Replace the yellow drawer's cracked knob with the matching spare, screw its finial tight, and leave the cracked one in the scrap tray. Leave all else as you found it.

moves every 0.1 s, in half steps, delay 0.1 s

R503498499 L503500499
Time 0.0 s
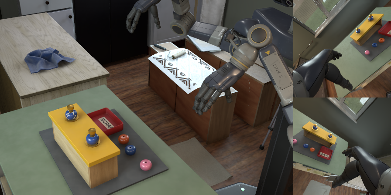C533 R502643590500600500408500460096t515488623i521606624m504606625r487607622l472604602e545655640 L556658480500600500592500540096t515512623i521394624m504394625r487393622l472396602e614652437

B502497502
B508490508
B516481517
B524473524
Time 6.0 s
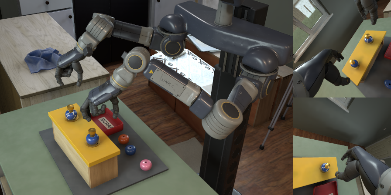C533 R436676531500600500400500500028t515516625i515577625m506543574r490540566l479539560e459648608 L468679488501600500600499509068t515494624i524412625m506412625r490460566l479461559e561660463

R504538475498520501500e502492466 L463534509498518501500
R504534483500514500500e502498475 L476528505498512501500
R505526493500508500500e500506484 L490522504501506502500
R503516500e498512494 L500516503
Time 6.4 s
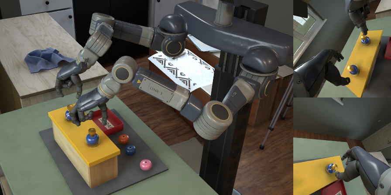C533 R436684527500600500401500514028t515516625i515577625m506543574r490540566l479539560e459646601 L460686490500600500600500497068t515494624i524412625m506412625r490460566l479461559e555664467

hold
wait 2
R503498500
hold
hold
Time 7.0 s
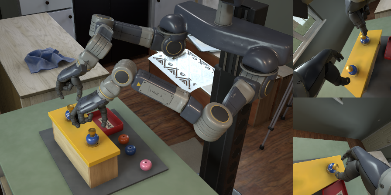C533 R436686527500600500401500514028t515516625i515577625m506543574r490540566l479539560e459647601 L460688490500600500600500497068t515494624i524412625m506412625r490460566l479461559e556665467

R506496500 L506498500
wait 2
L503498500
hold
R501504502t500503499i500499500 L503504500
R500518500t501515497i501488498m500500499r500500498l500500499 L500520500
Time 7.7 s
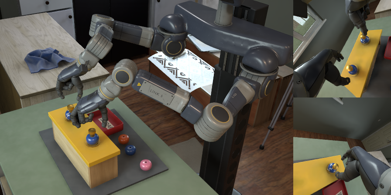C533 R436686527500600500401500514028t515516625i515577625m506543574r490540566l479539560e459647600 L460687490500600500600500497068t515494624i524412625m506412625r490460566l479461559e556665467

R498530501t500502500i500499500m500500501r500500499l501500500 L500542500
R500534500t501514498i501487498m500500499r500500498l500500499 L500564500
R501530502t499495501i499503501m500500501r500500501l500500501 L502570499
R503520500 L503554500
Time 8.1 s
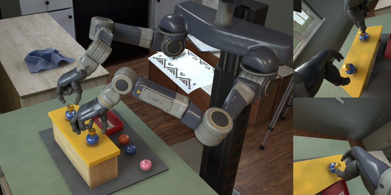C533 R436692527500600500401500514017t516525624i516571625m506543574r490540565l479539559e458650601 L460697490500600500600500497068t515494624i524412625m506412625r490460566l479461559e557671467

R504510502 L504536502
R504504502l501500500 L504526502e504510499
Ri500501500 L503520500
R503500500 L503518500
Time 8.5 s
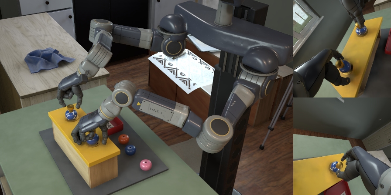C533 R436695527500600500401500514022t515521624i515572625m506543575r490540566l478539560e458652601 L460706490500600500600500497068t515494624i524412625m506412625r490460566l479461559e558676466

L503524500
hold
hold
hold
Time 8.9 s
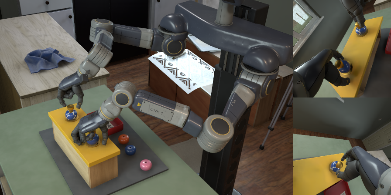C533 R436695527500600500401500514023t515520624i515573625m506543575r490540566l479539560e458652601 L460707490499600500600501497068t515495624i524412625m506412625r490460566l479461559e558676466

hold
R499500498
R497500500 Lm501498501
hold
hold
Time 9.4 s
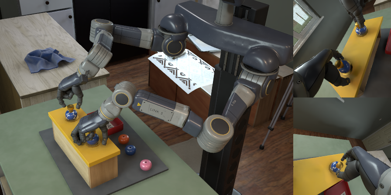C533 R436695527500600500401500514023t515520624i515573625m506543575r490540566l479539560e458653601 L460707490499600500600501497068t515495624i524412625m506412625r490460566l479461559e558676466

hold
R499502498t501505500i500495500 L504526499t501499501m501498502
R499506498 L504528499
Rt500505500 Lm501497502
Rt500504500i500495500 L504530499m500497501
Rt500503500i500495500 Lm500496501
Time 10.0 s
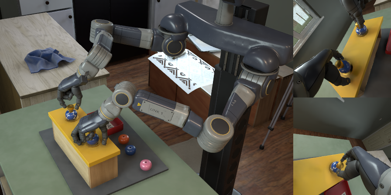C533 R436696527500600500401500514016t515525624i515569625m506543575r490540566l479539560e458653601 L460707490499600500600501497068t515495625i524412625m507413625r490460566l479461559e558676466

Rt500503500i500495500
R499500498t500504500i499500500
hold
Rt500503499i500495499m500500499 Lm500495501
R500500500500498500500t501509497i502488497m500500497r500500498l500500498
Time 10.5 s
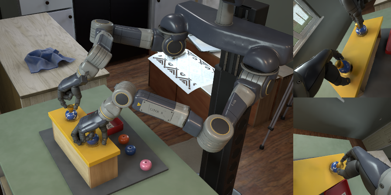C533 R436696527500600500401500514011t515529625i515566626m506543575r490540566l479539560e458653601 L460707490499600500600501497068t515495625i524412625m506413625r490460566l479461559e558676467

R500500500500484500500t501514496i503483495r500500497e500494516
R499500498500464500500t501515496m500500497l501500497
R500500500500438500500i502484495m500500497r500500497 Lt501498500m500494501
R502500499500416500500m500500497r500500497l501501497e502522575
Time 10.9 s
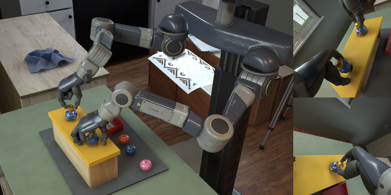C533 R435696527500600500400500494009t515529624i515564625m506544571r490540563l479539557e458653605 L460707490499600500600501497068t515495625i524412625m506413625r490460566l479461559e558676467

R502500499500408500500m500500497
R502500499499406498500m500500497r500500497l500500498e508538567
R502500499500406497500m500500497l500500498
R500500500500410500500m500500497r500501497l500500498 Lm501494502
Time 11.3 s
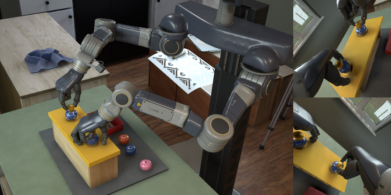C533 R435696527500600500428500431009t515530624i515564625m507544567r490540560l479539554e459659621 L460707490499600500600501497068t515495624i524412625m506412625r490460566l479461559e558676467

R502500499498428501500e503536513
R502500499499452498500m500500497r500501498l500501498 Lm501493502
R500500500499474498500 Lm500493502
hold
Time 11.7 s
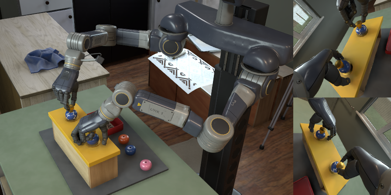C533 R435696527500600500467500406009t515530624i515564625m507544564r490541557l479540552e460667624 L460707490499600500600501497068t515495624i524412625m507413625r490460566l479461559e558676466

R502500499m500501499r499501499l500501499
Lm500492502
Rt501511497i502488497r500501499
Rt500504499i500496499r501500500
Rt500499500i500501500m500499501r501499501l500499501 Lt501498501m500492501
Rt500498500i500502500r500499501
Rt500497500i500503500
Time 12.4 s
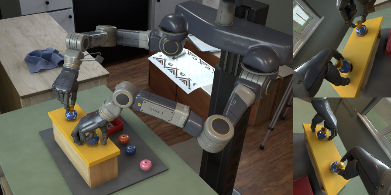C533 R436696527500600499469499405011t515529624i515565626m507544563r491541557l478541551e460668624 L460706490499600500600501497068t515495624i524412625m506412626r490460566l479461559e558677466

Rt500496500i500504500 Lm500492501
Rt500490500i500510500m500500505r500500502l501499503
Rt500491500m500500506r500501505 Lm500491501
Rt500493500m500500508r500500505
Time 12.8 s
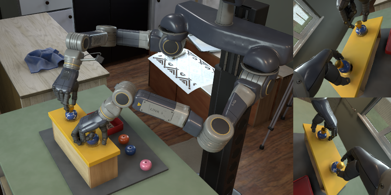C533 R436696527500600499469499405021t515522624i515573626m507543566r490541558l478540553e460668624 L460706490499600500600501497068t515494625i524412625m506412625r490460566l479461559e558676466

Rm499500506l500500502
Rr499500502
Rm500500502r500500502l500500502 Lt501499500
R503500500r500500502 Lt501497500i500502500m500500501
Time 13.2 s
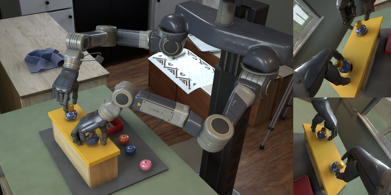C533 R436696527500600499469499405028t515517624i515577626m506543573r490541563l478539556e460668624 L460706490499600500600501497069t515494625i524412625m506411625r490460566l479461559e558676467

R522498516502504499500m500500501r500500502l500500502 Lt501492500i500505500m500504500r500499498l500499498
R539496529502506499500e510490536 Lt501486499i499507500m500507499r500500497l500500497
R538496531501508502500r500499501l500500502 Lt501488500i500504500m500506500r500500497
R522498528501508502500r500499501 Lt500491500i500501500m500504500r500500497l501500497
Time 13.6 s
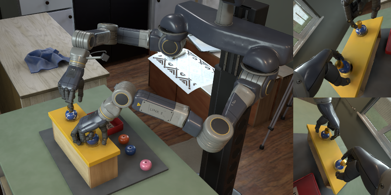C533 R441695531500600500466500406029t515517624i515580626m506543574r490541565l478539558e461667628 L460707490499600500600501497066t515495624i524414625m506414625r490460564l479461557e558676467

R498500525500508500500i500497499l501500501 Lt501494500i500501500m500499500r500500497
R480502523499508498500 Lt500496500r500500497l500499498
R466502516502508499500 Li500500501r500499498
R457502506503508500500 Lt500498501m500498501r499499500l500499500
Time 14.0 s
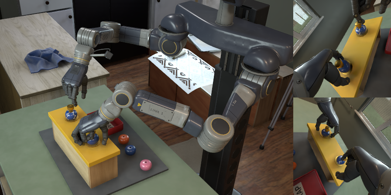C533 R441695536500600499460499408026t515517624i517573625m506543574r490540566l479539559e463667634 L460707490499600500600501497065t515494624i524413625m506415624r491460560l479460555e558676467

R465502488500508500500i498505501 Lr499499501l500500501
R478502474500508500500i498508501 Lt501498501i500499500r500500502l500500502
R502502466500508500500i498508501 Lt501498500r500500502
R522500467500508500500i499508501e491482481 Lr500500502l500501502
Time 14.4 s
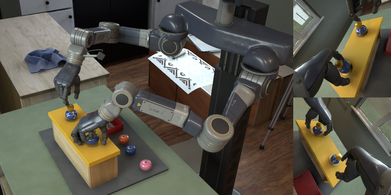C533 R435695534500600500455500411026t515517624i514574625m506543574r490540566l479539559e462666631 L459707490499600500600501497066t514496624i523416626m506414625r490459562l478460556e558677466

R537500473500506500500 Li501497500r500500502
R544500483500506500500i502499500
R537500502500506500500i502494500 Ll501500501
R524500519500506500500i502493500 Lt500498501i500497500r500500501
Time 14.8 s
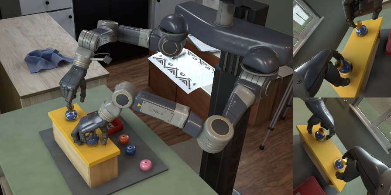C533 R442695530500600500449500414031t515517624i514583626m506543574r490540566l479539559e461664629 L460707490499600501600501497066t515495624i524415625m507413625r490460564l478461557e558677466

R504500526500508500500i501494500
R486502526502508499500i500495500
R470502521502508499500i499495499
R460502512500508500500
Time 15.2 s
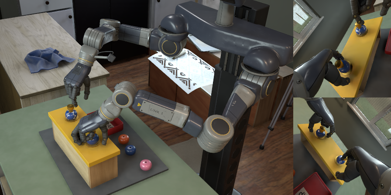C533 R443695535500600500445500416026t515517624i517573625m506543574r490540566l479539559e462664633 L460707490499600500600501497066t515494624i524413625m506413625r490460564l479461558e558677467

R465502493500508500500i498504500
R475502477500508500500i498506501e491486478
R495500467501508502500i498508501e489482470
R516500464501508502500i499508501e489490470
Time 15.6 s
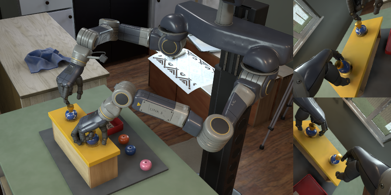C533 R436695534500600500440500420026t515517624i515572625m506543574r490540566l479539559e462663632 L459707490499600500600501497066t514495624i523415625m506414625r490460564l479461558e558676467

R533500468500506500500i500506500e492490473
R543500476499506498500i502500500e495486483
R540500494500506500500i502495500e499492496
R529500512500506500500i502492500e504494510
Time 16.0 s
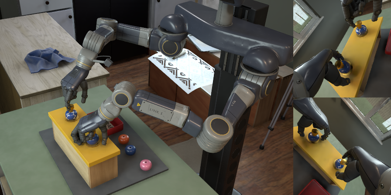C533 R442695529500600500435499424031t515517624i514584625m506543574r490540566l479539559e460660627 L459707490499600500600501497067t514495624i523414625m506414625r490460564l479461558e558677467

R510502526502506499500i501493500e506502519
R491500529502508499500i501494500e507504523
R474500525500510500500e507498520
R465500518500508500500e504500507
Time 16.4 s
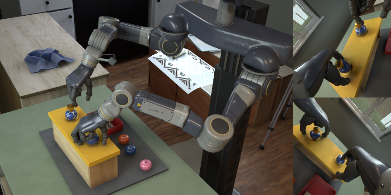C533 R444695534500600500431500427026t515517624i517573625m506543574r490540566l479539559e461660630 L460707490499600500600501497067t514494624i524413625m506413625r490460564l479461558e558676467

R465502499500508500500i498503500
R471502483500508500500i498505500
R491500468500508500500i498507500
R511500461500508500500i499508501
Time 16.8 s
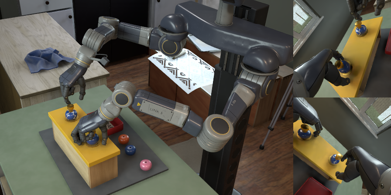C533 R437695534500600500427500432026t515517624i515572625m506543574r490540566l479539559e461660630 L459707490499600500600501497067t514495624i523414625m506414625r490460564l479461558e558677467

R528500462500506500500i500506501
R537500470500504500500
R539500487500504500500i502495500e498486489
R532500506500506500500i502492500
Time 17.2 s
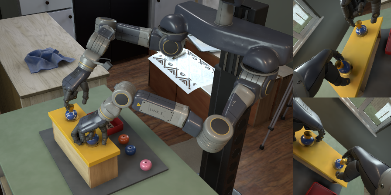C533 R442695528500600499423500436032t515517624i514584626m506543574r490540566l479539559e459659623 L459707490499600500600501497067t514496624i524414625m506414625r490460564l479461558e558677467

R515500524502508499500i501492499
R498500531502508499500i500493499
R478500530500508500500
R466500522500510500500
